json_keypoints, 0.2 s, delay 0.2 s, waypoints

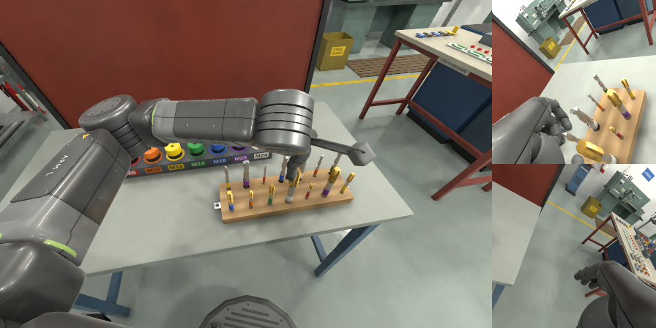R 327 -508 354, 0 0 -100, 100 0 0, 96, tips 15 -12 123, 21 106 124, 4 106 125, -13 107 122, -28 104 102. L 410 -45 176, 4 -1 -100, -95 30 -4, 21, tips 16 -21 106, 17 -73 107, 6 -43 74, -10 -40 66, -21 -39 60. Base. Head 11 46. Camera 91 12 529, 65 13 -75, 18 -98 -1
{"right": {"points": [327.2, -508.4, 473.8, 269.4, -508.2, 353.7, 385.4, -508.3, 353.9], "thumb": [14.9, -12.0, 123.1], "index": [21.1, 105.6, 124.2], "middle": [3.9, 106.3, 125.3], "ring": [-12.5, 106.7, 121.6], "little": [-28.2, 104.4, 102.2]}, "left": {"points": [404.8, -43.3, 296.1, 389.9, -38.8, 175.3, 429.5, -51.1, 177.1], "thumb": [16.4, -21.5, 106.4], "index": [16.8, -72.5, 107.4], "middle": [6.0, -43.5, 74.5], "ring": [-10.1, -40.3, 66.0], "little": [-21.1, -39.3, 59.6]}, "base": [0.0, 0.0, 0.000], "head": [0.183, 0.806]}

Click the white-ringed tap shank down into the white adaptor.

{"right": {"points": [328.1, -508.7, 473.5, 269.9, -508.6, 353.6, 385.9, -508.6, 353.4]}, "left": {"points": [406.1, -42.4, 274.3, 392.3, -38.3, 153.6, 429.2, -49.7, 155.1], "thumb": [16.5, -24.5, 106.3], "index": [16.7, -69.5, 107.5], "middle": [6.0, -43.7, 73.9], "ring": [-10.3, -40.3, 65.5], "little": [-20.6, -38.8, 58.9]}, "base": [-0.3, 0.1, 0.000]}
